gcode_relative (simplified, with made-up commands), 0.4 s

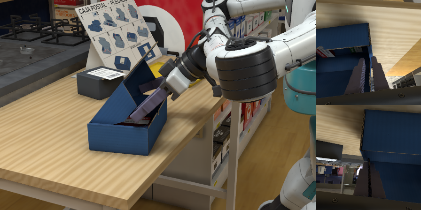R 523 -23 102, 91 -5 -40, 7 100 5, 3. L 488 189 108, 70 -3 -71, 1 100 -4, 16. Base. Camera 226 1190 533, 19 -91 -36, -98 -21 -1

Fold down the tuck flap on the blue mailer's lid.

T1 G91 G1 X0.0 Y0.0 Z0.0 A0.0 B0.0 C0.0 S3.6
T2 G91 G1 X-2.0 Y39.0 Z20.9 A6.1 B12.3 C-6.4 S16.5
